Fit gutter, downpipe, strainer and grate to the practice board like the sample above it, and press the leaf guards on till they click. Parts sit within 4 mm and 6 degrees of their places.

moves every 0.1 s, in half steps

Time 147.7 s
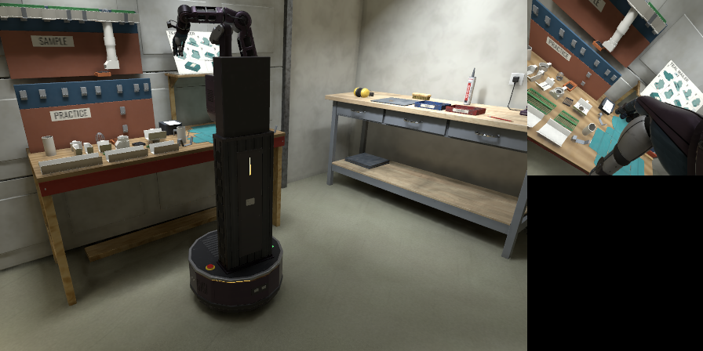C521 R396506703500600500447500585081t513490603i518589604m503590605r489590602l476588586e474470701

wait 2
Ri501500500r500491501l500498501
Rm501500500r500464495l502480506
Ri502500500m502500500r502446473l505455497
Rr502456456l506448473
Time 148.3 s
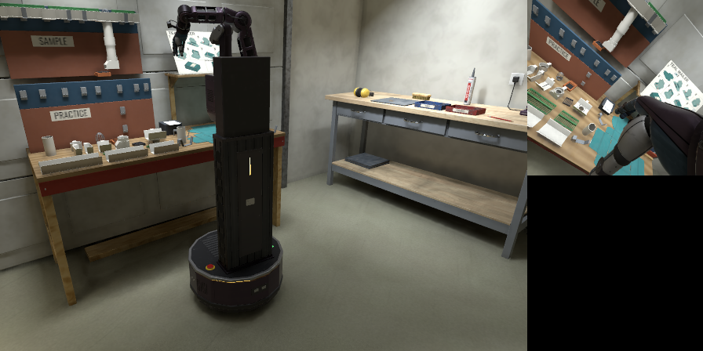C521 R396506703500600500447500585081t513490603i519589604m504590605r489554597l478566591e474470701

Rl504466460
hold
Rl500500488
Rr500500498l501500497
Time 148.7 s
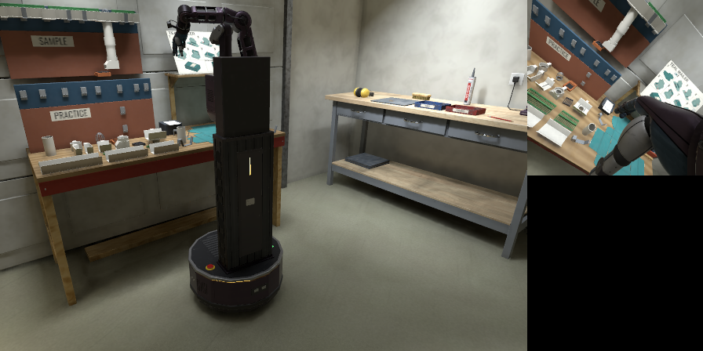C521 R396506703500600500447500585081t513489603i520589604m505590605r491533559l482532553e474470701

R499496499r500500498l501500498
R499482499e500482500
R500466500r500500498l500500499e500464500
R500452500l500500499e500456500
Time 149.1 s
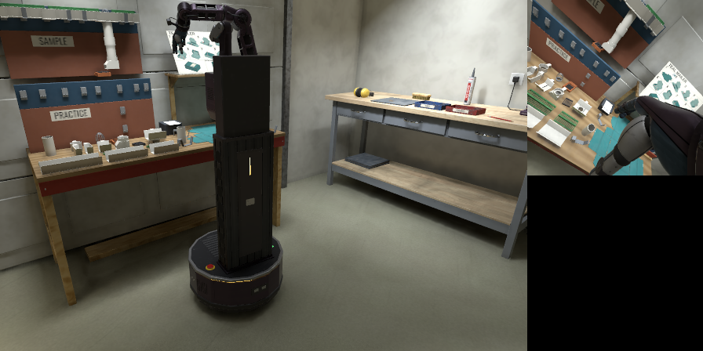C521 R396502703500600500447500585081t513489603i520589604m505590605r491533557l483532551e474466701

R499448499e499458499
R499452499l500501499e499458499
R497456500r500501499e500456500
R499458501e500456500
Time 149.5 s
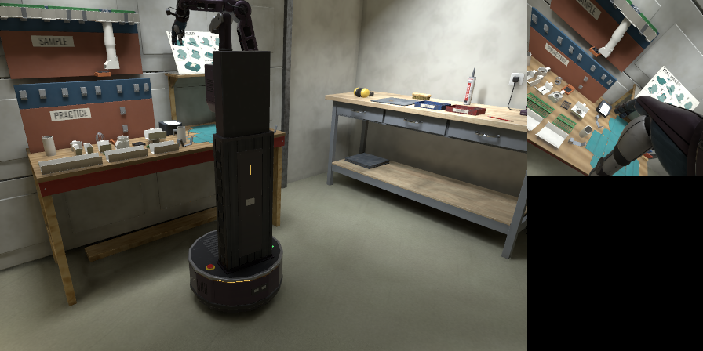C521 R396493703500600500447500585081t513489603i520589604m505590605r491533556l482533550e474457701

R500464500e501456501
R499476499e501462501
hold
hold
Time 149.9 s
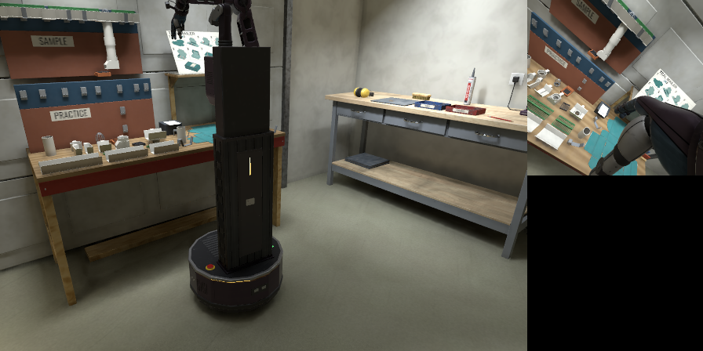C521 R396487703500600500447500585081t513489603i520589604m505590605r491534556l482533550e474450701

hold
hold
hold
B500501500
B501506500
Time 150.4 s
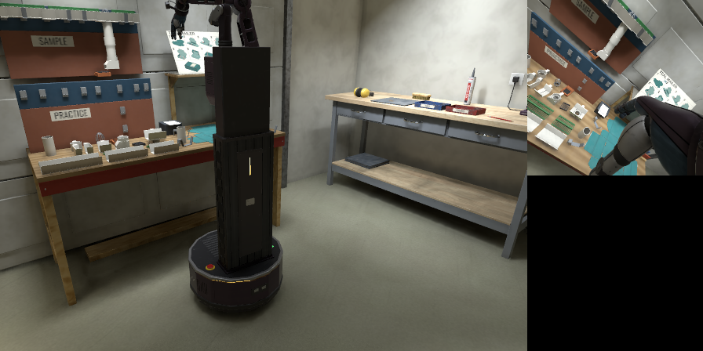C521 R396487703500600500447500585081t513489603i520589604m505590605r491534556l482533550e474450701

B501513501
B502521502
B503528503
B504535503
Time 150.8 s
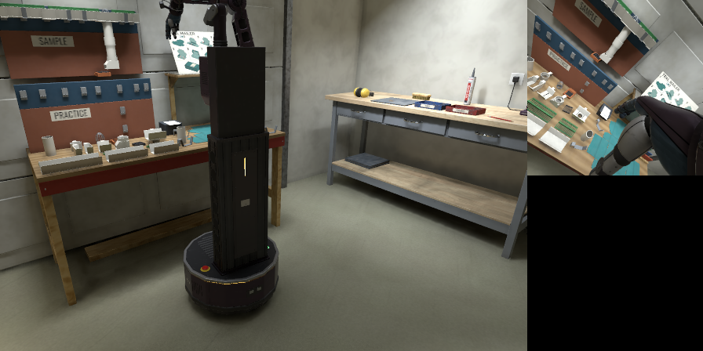C521 R390487699499600500446500584081t513489603i520589604m505590605r491534556l482533550e466450697

B504542503
B505548504
B505554505
B506558505
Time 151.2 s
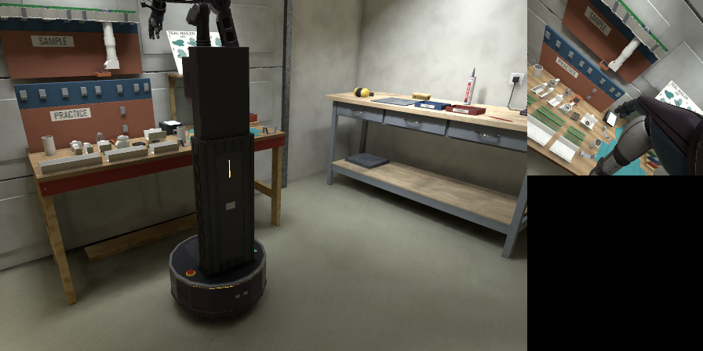C521 R370487689500600500445500584081t513489603i520589604m505590605r491534556l482533550e448450688

B506563505
B506566506
B507568506
B507570506
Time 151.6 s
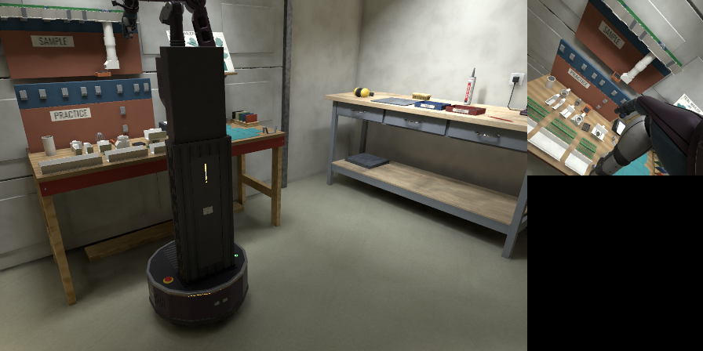C521 R343487674500600500444500583081t513489603i520589604m505590605r491534556l482533550e421450675

B507571506
B507571506
B507570506
B506567506
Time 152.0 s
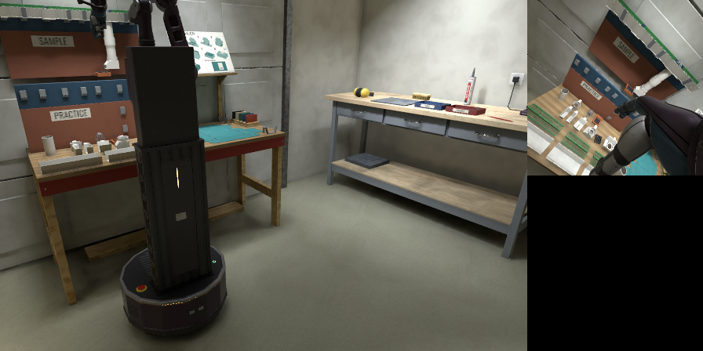C521 R315487658500600500442500582081t513489603i520589604m505590605r491534556l482533550e393450660

B506565506
B506562505
B506558505
B506554505
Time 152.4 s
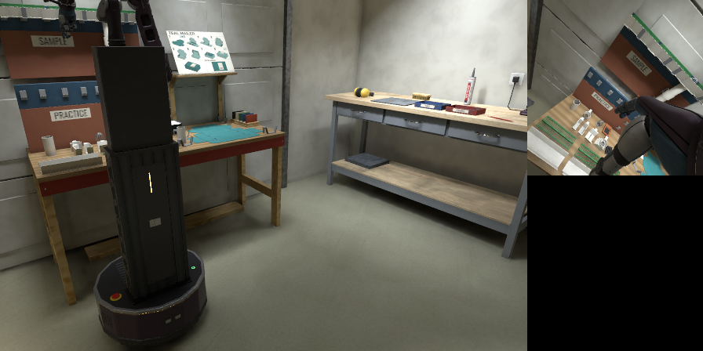C521 R290487643500600500441500581081t513489603i520589604m505590605r491534556l482533550e369450647

B505548504
B504541503
B503535503
B503528503
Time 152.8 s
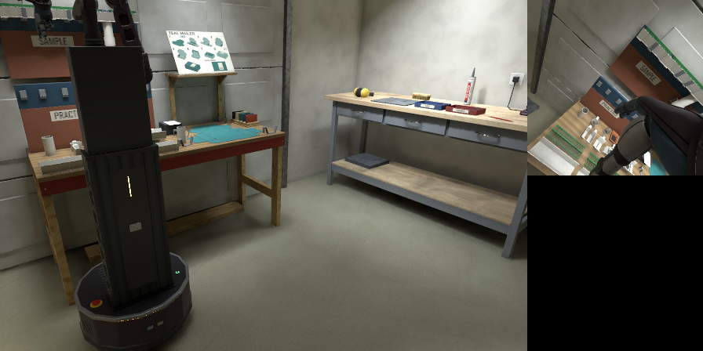C521 R273487632500600500440500580081t513489603i520589604m505590605r491534556l482533550e352450637

B502520502
B501513501
hold
hold
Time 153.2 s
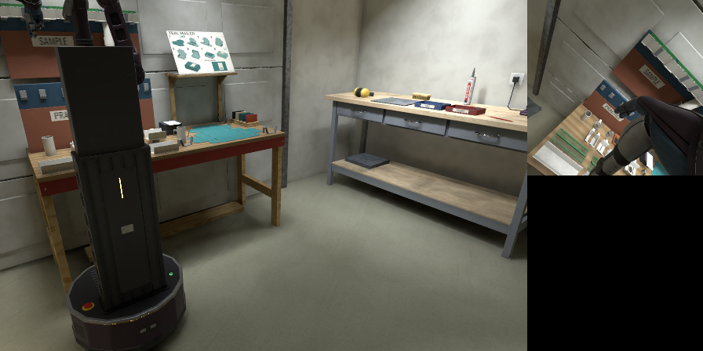C521 R267487629500600500440500580081t513489603i520589604m505590605r491534556l482533550e346450634

hold
hold
hold
hold
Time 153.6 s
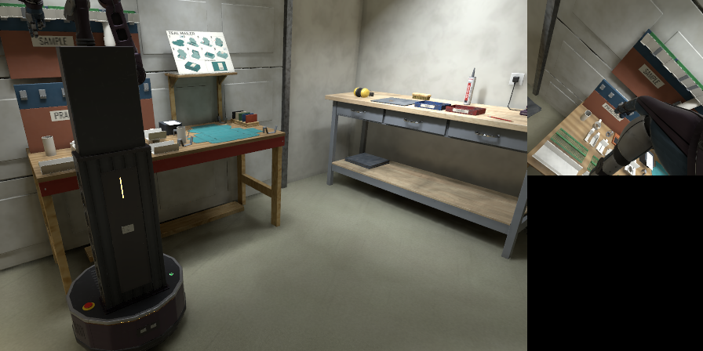C521 R268487629500600500440500580081t513489603i520589604m505590605r491534556l482533550e347450634

hold
hold
hold
R497502497497500500500
R494506492492498500500
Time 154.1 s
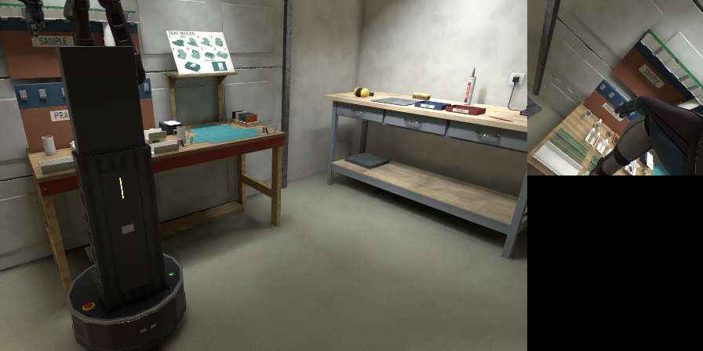C521 R268487629500600499440501580081t513489603i520589604m505590605r491534556l482533550e346450634

R492514485485496502500
R490520475473496503500
R487524464463496502500
R485526454453494504500
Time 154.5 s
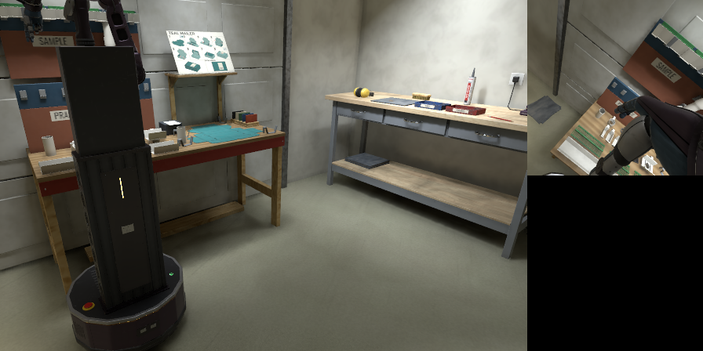C521 R266490623498598481437514577081t513489603i520589604m505590605r491534556l482533550e345451639

R485524444444496503500e481520563
R491516435431498503500e479526575
R496506432422500500500e480534579
R500490431413504498500e481542585
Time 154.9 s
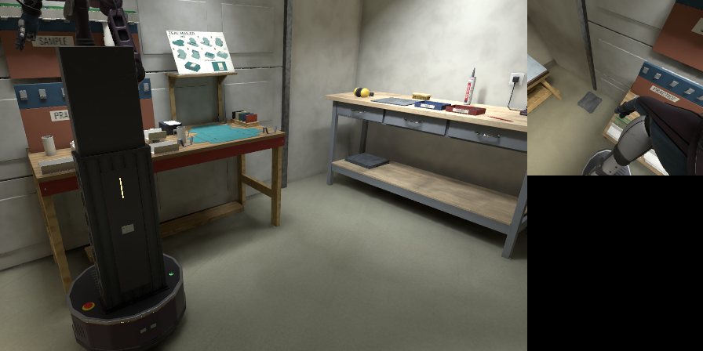C521 R264493609498579438436546561081t513489603i520589604m505590605r491534556l482533550e341456653

R503470436406508491500e478552588
R508448446397512486500e478562593
R512428465391514478500e481576596
R512414492386516471500e486586594
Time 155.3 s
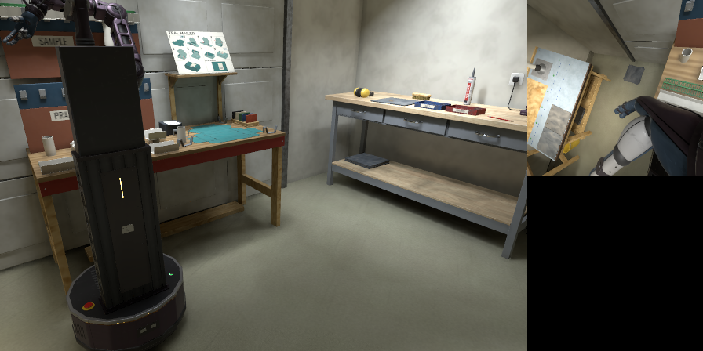C521 R266482596496519402446582518081t513489603i520589604m505590605r491534556l482533550e336468672

R511402523382516464500e490598593
R508400558380516457500e495610587
R504406592378514448500e502620579
R499422625378510442500e508630572
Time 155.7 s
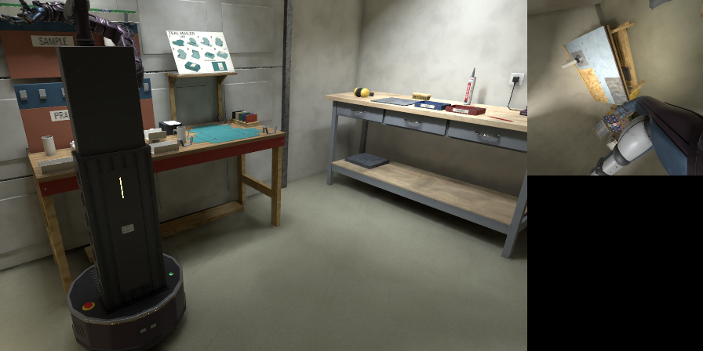C521 R267459608477442422472581449081t513489603i520589604m505590605r491534556l482533550e336490689

R495444650377506439500
R493474670379502438500
R493506679382498437500
R496538682383494439500
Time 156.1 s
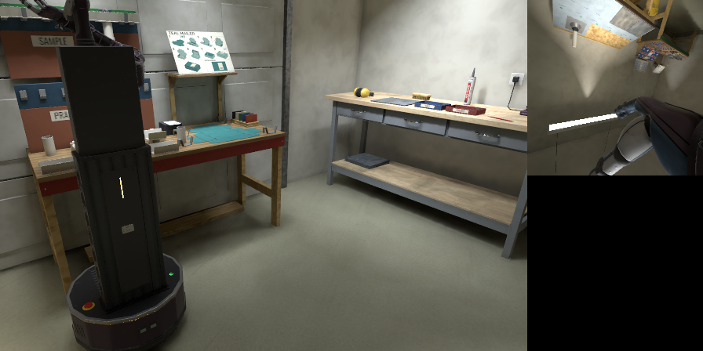C521 R265451640444419480494528404081t513489603i520589604m505590605r491534556l482533550e341517700

R500568674385492440500
R505596663388490443500
R513614642394488448500
R519636629395490447500
